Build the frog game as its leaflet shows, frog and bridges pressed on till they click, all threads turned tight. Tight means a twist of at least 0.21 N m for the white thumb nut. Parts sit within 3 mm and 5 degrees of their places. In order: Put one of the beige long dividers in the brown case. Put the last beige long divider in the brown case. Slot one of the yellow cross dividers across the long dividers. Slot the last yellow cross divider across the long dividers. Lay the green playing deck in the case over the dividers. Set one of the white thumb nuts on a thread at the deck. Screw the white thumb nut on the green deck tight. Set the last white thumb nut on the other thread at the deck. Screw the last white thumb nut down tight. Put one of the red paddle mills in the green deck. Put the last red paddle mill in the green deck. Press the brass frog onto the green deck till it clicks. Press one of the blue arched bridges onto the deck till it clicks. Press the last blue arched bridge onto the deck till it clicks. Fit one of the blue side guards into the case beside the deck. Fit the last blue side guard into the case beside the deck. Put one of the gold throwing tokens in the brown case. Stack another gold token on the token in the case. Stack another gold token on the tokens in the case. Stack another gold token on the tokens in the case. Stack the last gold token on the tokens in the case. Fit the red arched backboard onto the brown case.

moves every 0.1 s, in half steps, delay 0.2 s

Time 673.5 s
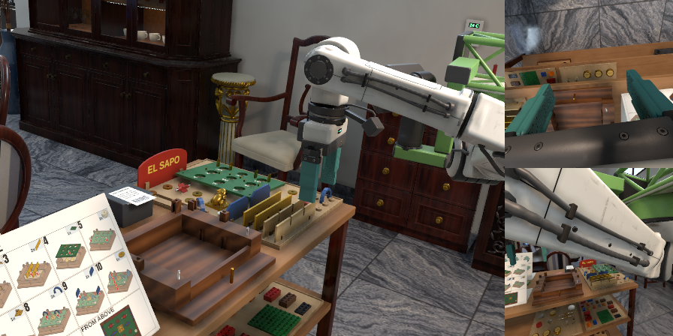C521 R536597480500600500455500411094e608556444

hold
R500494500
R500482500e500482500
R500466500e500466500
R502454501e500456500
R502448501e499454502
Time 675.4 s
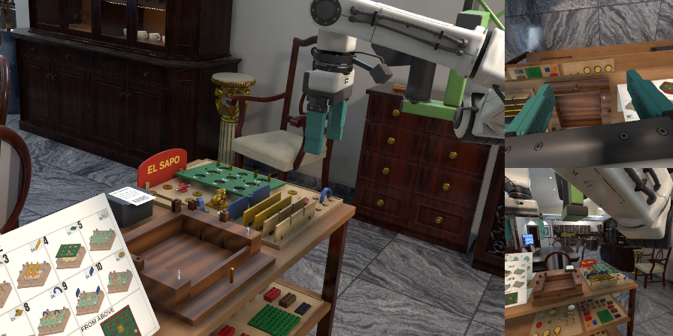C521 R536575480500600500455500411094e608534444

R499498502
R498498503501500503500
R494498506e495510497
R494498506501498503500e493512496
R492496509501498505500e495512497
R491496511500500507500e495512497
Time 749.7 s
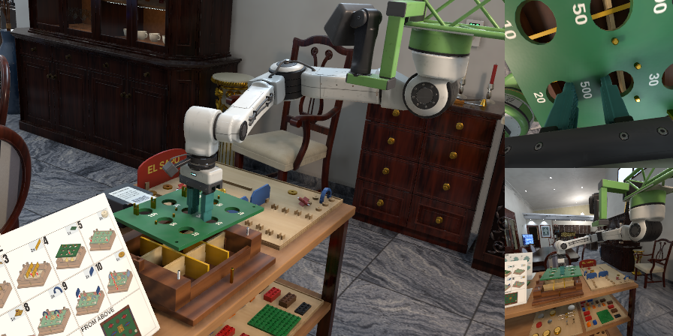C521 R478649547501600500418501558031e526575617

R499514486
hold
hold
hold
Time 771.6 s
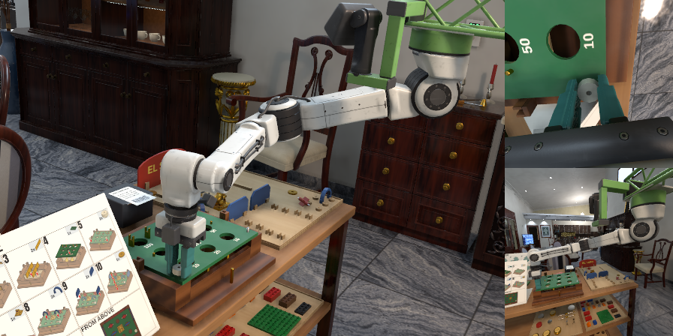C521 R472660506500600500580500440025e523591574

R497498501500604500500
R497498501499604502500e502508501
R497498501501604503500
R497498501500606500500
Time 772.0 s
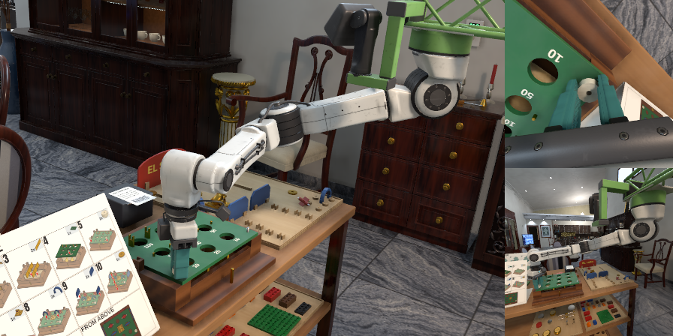C521 R472660506500600500514500401025e523594574

R497498501499606502500
R497498501501604503500e504512498
R497498501502604501500
R497498501501606503500
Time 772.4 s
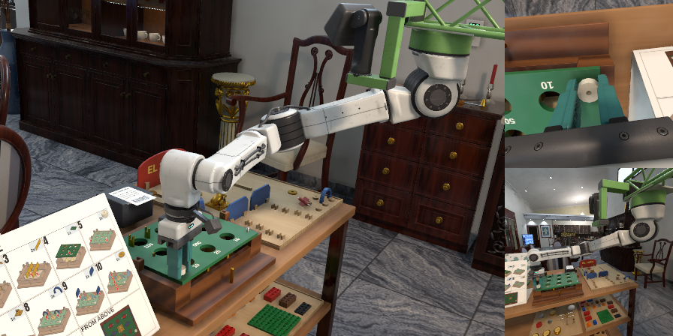C521 R472660506500600500440500420025e525597573

R497498501501606503500e506514497
R499498502502598501510
R499498502502560501500
R499498502501522503500
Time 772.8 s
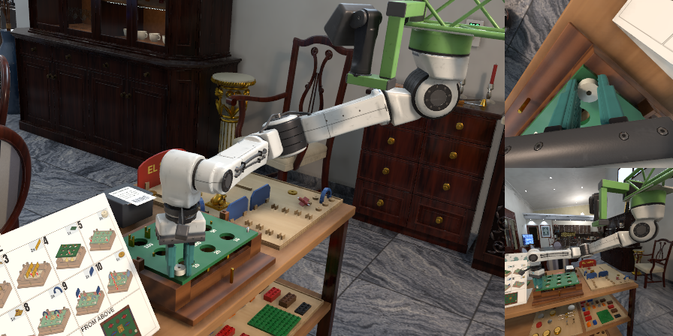C521 R472660506500600500401500486025e526600572

hold
hold
R501498498500498500500
R501500498500492500500
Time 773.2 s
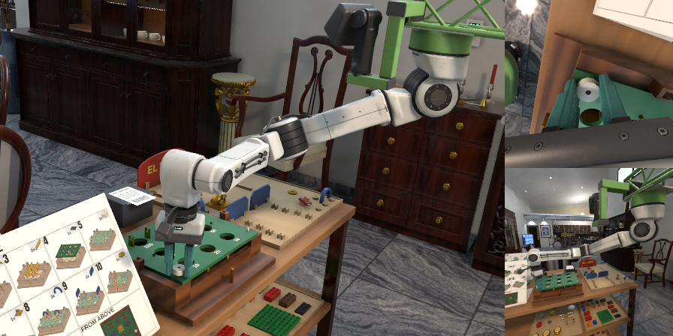C521 R471660506499600500400499504035e526601573

R500500500500456500500
R502500501501416498500e493482505
R502498501501398498500
R500498500500396500500
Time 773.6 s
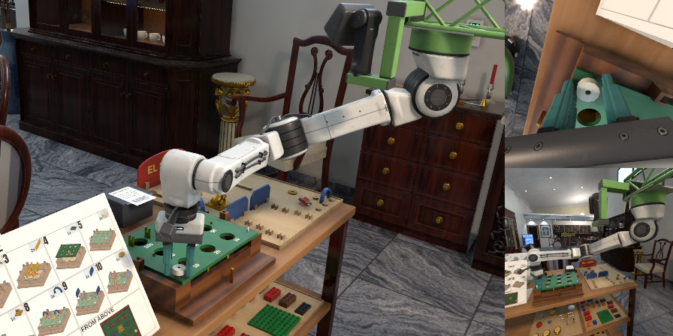C521 R471660506500600500402500482035e525599573

R500498500500396500500e493482505
R501500498500396500500
R500500500500396500500
R502500501501394498500e495482501
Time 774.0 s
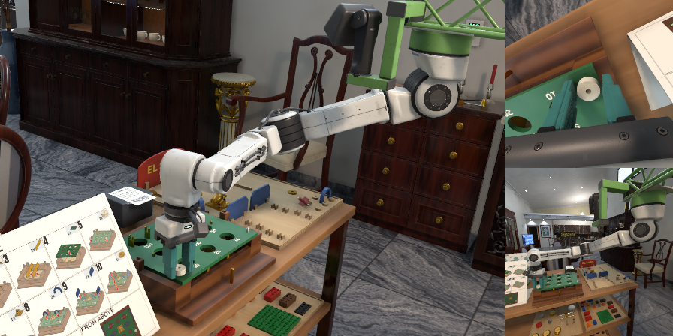C521 R471660506499600501443500418035e524596574

R500498500501394498500
R500498500500396500500
R500500500500396500500e496486502
R500500500500396500500
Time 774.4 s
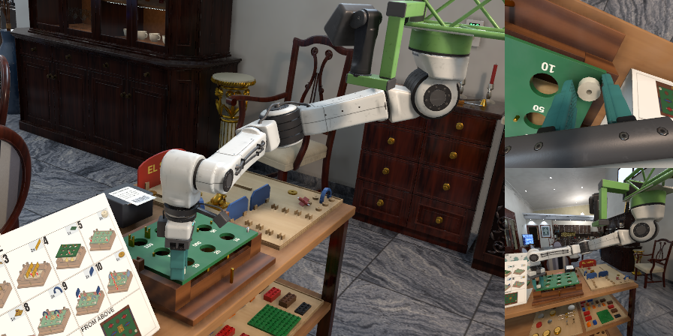C521 R471659506500600501518501402035e523593574

R500498500501396498500
R502498501501394498500e496486500
R500498500500394500500
R500498500500396500500
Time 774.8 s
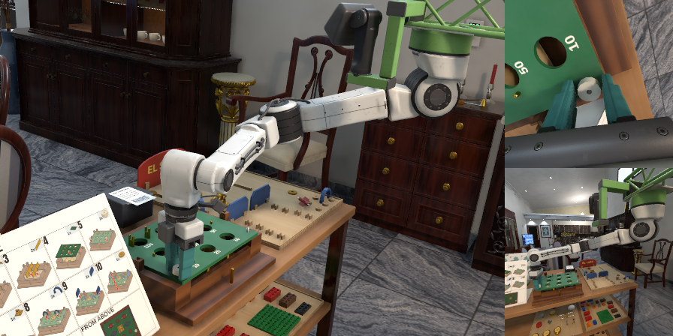C521 R472660506500600501582500443035e522590574

R500500500500396500500e497486501
R500500500500396500500
R500498500500396500500
R502500501501396498500e498490499
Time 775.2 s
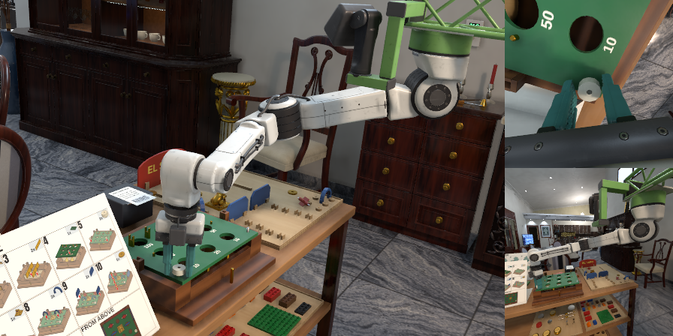C521 R471660506499600500598501518035e522588575

R500498500500394500500
R500498500500394500500
R502500501500396500500e497488501
R500500500500396500500
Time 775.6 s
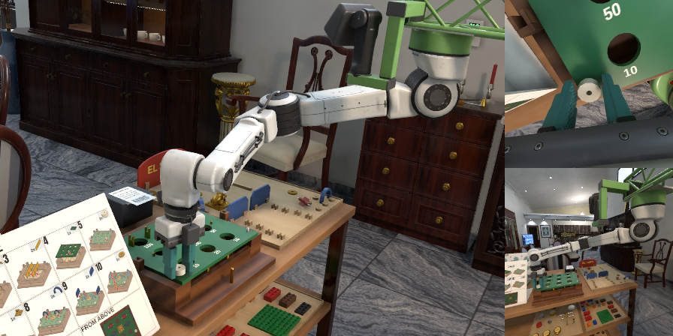C521 R471659506500600500557500582035e522586575

R500498500500396500500
R500500500500396500500
R500498500500394500500e498490499
R500498500500402500500
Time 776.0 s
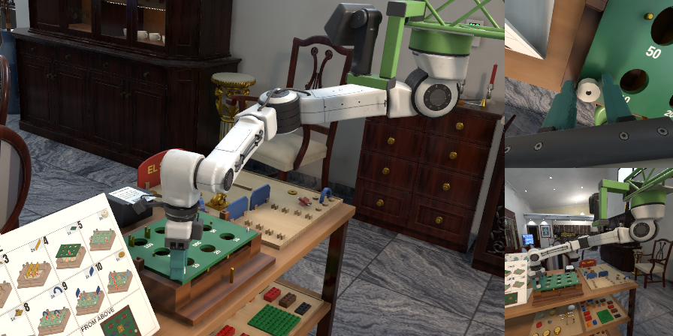C521 R472660506500600500482500598035e521585575

R500498500500438500500
hold
hold
hold
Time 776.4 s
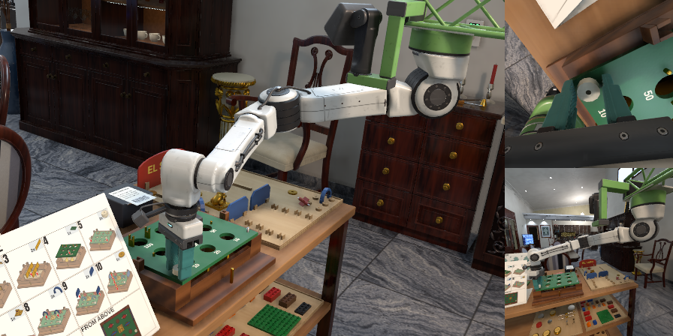C521 R472660506500600500432500573035e521584574

R500500500500500500484
hold
hold
hold
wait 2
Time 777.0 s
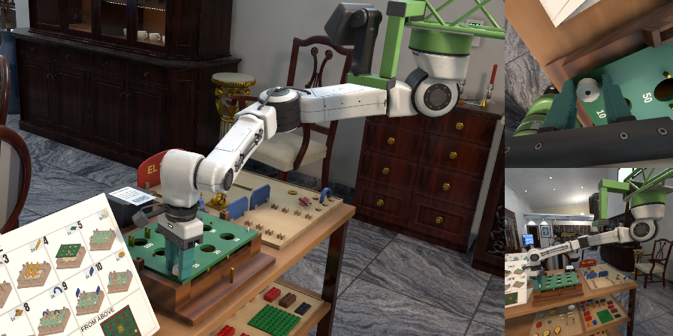C521 R471660506500600500432500573031e521584574

hold
hold
R499498502500524500493
R499498502500566500504e501500503
R499498502500594500500
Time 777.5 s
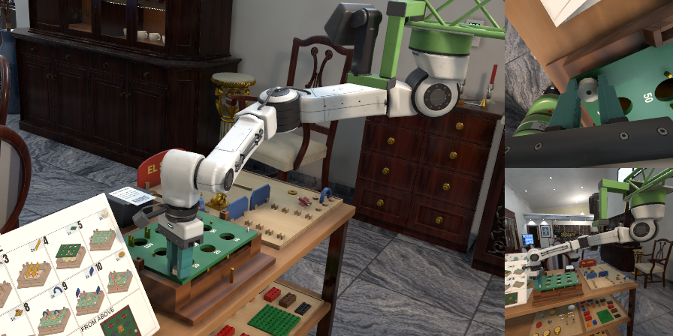C521 R472660506500600500433500575025e521584574

R500498500500604500500e500502500
R500498500500606500500
R500498500500606500500
R499498502500606500500e502504501
